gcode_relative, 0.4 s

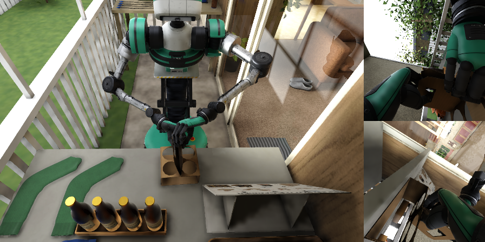R 597 -4 87, 98 7 -16, -6 100 5, 3, tips 15 41 122, 20 59 125, 4 61 125, -13 61 122, -27 69 109. L 644 6 178, 74 -30 -60, -2 89 -46, 13, tips 15 -33 125, 21 -60 125, 4 -61 125, -13 -61 122, -28 -63 109. Base. Camera 1132 -20 865, -67 4 -74, 3 100 3

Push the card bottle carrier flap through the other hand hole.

T1 G91 G1 X0.0 Y0.0 Z0.0 A0.0 B0.0 C0.0 S5.8
T1 M100 (thumb) -0.2 -3.9 1.2
T1 M100 (index) 1.0 1.9 0.4
T2 G91 G1 X7.0 Y2.5 Z3.5 A-5.0 B4.5 C-2.8 S13.0
T2 M100 (ring) 1.0 -0.2 0.3
